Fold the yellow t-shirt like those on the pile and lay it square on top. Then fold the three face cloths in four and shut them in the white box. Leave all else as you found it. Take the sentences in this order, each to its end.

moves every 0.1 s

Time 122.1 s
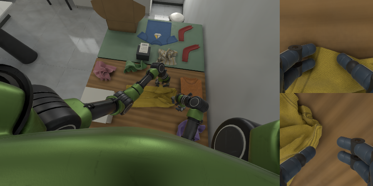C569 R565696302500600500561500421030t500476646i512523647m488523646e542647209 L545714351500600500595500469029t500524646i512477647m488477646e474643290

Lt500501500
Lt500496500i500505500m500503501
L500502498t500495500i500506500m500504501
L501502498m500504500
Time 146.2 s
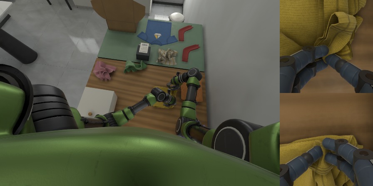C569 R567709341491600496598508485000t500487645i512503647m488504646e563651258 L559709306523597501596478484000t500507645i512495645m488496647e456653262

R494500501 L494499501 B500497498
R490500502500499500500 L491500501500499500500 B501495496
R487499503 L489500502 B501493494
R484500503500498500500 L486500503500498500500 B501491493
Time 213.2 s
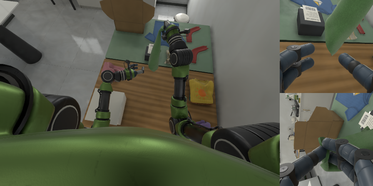C570 R537614383491547588527586457000t500495644i512503646m488505647e555655258 L501664356553547570585470456034t500527646i512475647m488475647e447656239

hold
hold
hold
hold
hold
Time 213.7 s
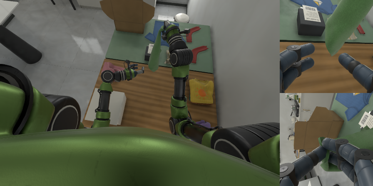C570 R537614383491547588527586457000t500495644i512503646m488505647e555655258 L501664356553547570585470456034t500527646i512475647m488475647e447656239

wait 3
R500499498500499500500
R500499497500498500500 L500499498501501500500
R501500496500495500500 L500500498502504500500
R503501494500492500500 L499500497503506501500
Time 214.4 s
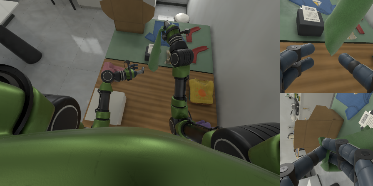C570 R537614382488547588528586458000t500495644i512503646m488505647e556655257 L501664355554546570584470454034t500527646i512475647m488475647e448656239

R504501493500489501500 L499501498503508502500
R504501491500486501500 L500501497504509502500
R504501490500485500500 L500501497505511502500
R504501490500484500500 L499501497505511503500
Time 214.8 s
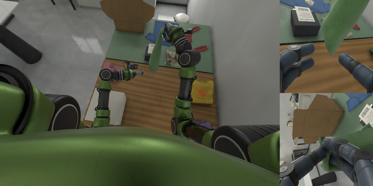C570 R538615380475547585534586462000t500495644i512503646m488505647e558655256 L501664355561544566579475444034t500527646i512475647m488475647e448657242

R503500490500484500500 L499501497505511503500
R503500490500484500500 L499501497505511503500
R503501490500484500500 L499501497505511502500
R504501490500484500500 L499501497505511502500
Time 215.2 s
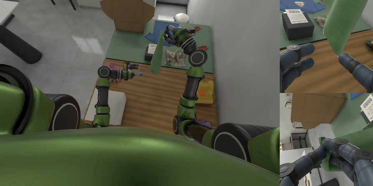C570 R539615376460547578541586469000t500495644i512503646m488505647e561655258 L500665354568542560572481433034t500527646i512475647m488475647e449657246

R504501490500484501500 L500501497504511503500
R503500490500484500500 L499501497504511503500
R503501490500484500500 L499501497505511503500
R503501490500484500500 L499501497505512502500
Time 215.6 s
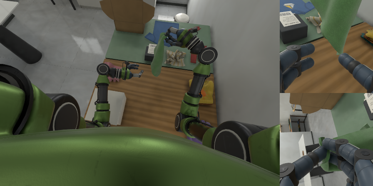C570 R540616373445547569546586478000t500495644i512503646m488505647e563654261 L500665353574541553562488423034t500527646i512475647m488475647e449657251

R504501491500484500500 L500501497505512502500
R503501491500483500500 L500501497504511503500
R503501490500483500500 L499501497505511503500
R503501490500484500500 L499501497505511503500
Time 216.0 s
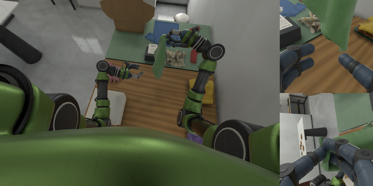C570 R540616370433547557549586488000t500495644i512503646m488505647e567652266 L500666352580541545551494414034t500527646i512475647m488475647e449657256

R503501490500484500500 L499501498504510502500
R503501491500484500500 L499501498503508502500
R503501491500484500500 L499500498502505501500
R503501491500484500500 L500500498501503501500
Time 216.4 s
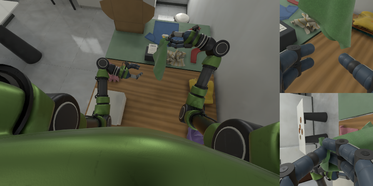C570 R541617366423547543551586497000t500495644i512503646m488505647e570650271 L500666351583541538542499409034t500527646i512475647m488475647e449657260

R503500491500484500500 L500500498501502500500
R503500491500484500500 L500499499
R502501491500484500500
R502501491500484500500
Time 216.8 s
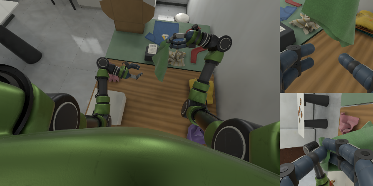C570 R542618363416546528550586507000t500495644i512503646m488505647e572647277 L500666351584540537540500409034t500527646i512475647m488475647e449657261

R502501490500484500500
R502501491500484500500
R502501491500484500500
R502501491500484500500
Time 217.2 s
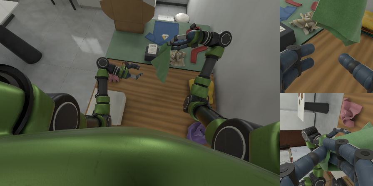C570 R543618360412546511547586517000t500495644i512503646m488505647e574643282 L500666351584540537541500409034t500527646i512475647m488475647e449657261

R502501492500486500500
R501500493500488500500
R500500495500491499500
R500500496500494499500
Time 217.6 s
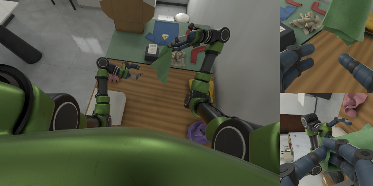C570 R543619357411546498544586524000t500495644i512503646m488505647e575640287 L500666351584540537541500409034t500527646i512475647m488475647e449657260

hold
hold
hold
hold
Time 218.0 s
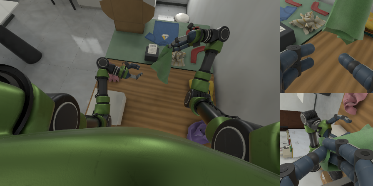C570 R544619357412547495544586525000t500495644i512503646m488505647e575640287 L500666351584540537541500409034t500527646i512475647m488475647e449657260

hold
hold
hold
hold
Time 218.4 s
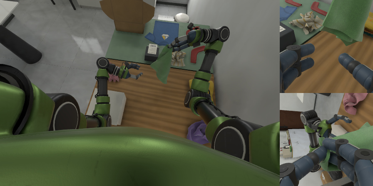C570 R544619357412547495544586525000t500495644i512503646m488505647e575640287 L500666351584540537541500409034t500527646i512475647m488475647e449657260

hold
hold
hold
hold
